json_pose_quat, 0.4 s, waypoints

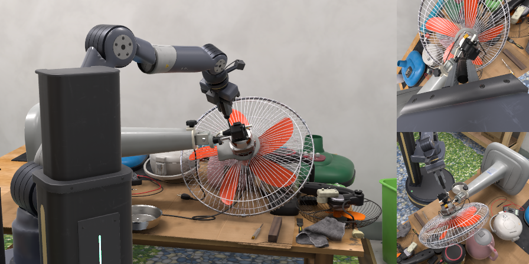R 223 -642 369, 40 -54 -74, -91 -30 -27, 21. Camera -1120 416 683, 79 -57 -22, -58 -82 1
{"arm": {"position": [0.223, -0.642, 0.369], "rotation": [0.093, 0.727, -0.585, 0.347], "gripper": 0.021}}

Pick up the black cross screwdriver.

{"arm": {"position": [0.228, -0.649, 0.367], "rotation": [0.096, 0.733, -0.581, 0.340], "gripper": 0.000}}
